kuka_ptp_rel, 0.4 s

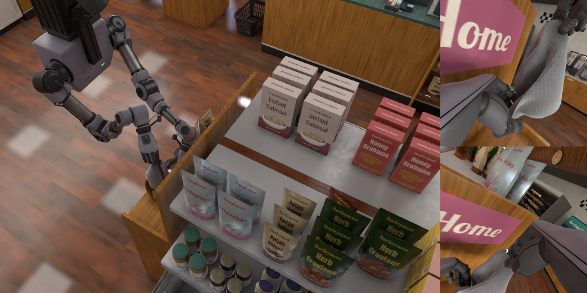R joints 24 -10 121 141 100 -162, 552 -212 1357, 15 -12 -98, 74 -64 19, 0, tips 18 36 125, 21 52 126, 5 50 127, -11 47 122, -28 48 109. L joints 46 -21 36 48 -70 -21, 552 -159 1183, -53 -60 -60, -75 66 0, 29, tips 14 -25 124, 22 -69 125, 5 -69 125, -13 -69 122, -33 -70 110. Torso joints 787. Base. Camera 1284 -942 2736, -30 54 -79, 88 48 0

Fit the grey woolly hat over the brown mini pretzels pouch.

R: GRIP(0.0)
L: GRIP(16.6)
L: SET_thumb({thumb_x 0.4, thumb_y -6.7, thumb_z -0.1})
L: SET_index({index_x -1.0, index_y 8.2, index_z 0.0})
L: SET_middle({middle_x 0.0, middle_y 6.3, middle_z 0.5})
L: SET_ring({ring_x 0.5, ring_y 7.8, ring_z 0.1})
L: SET_little({little_x 1.2, little_y 6.6, little_z 0.3})
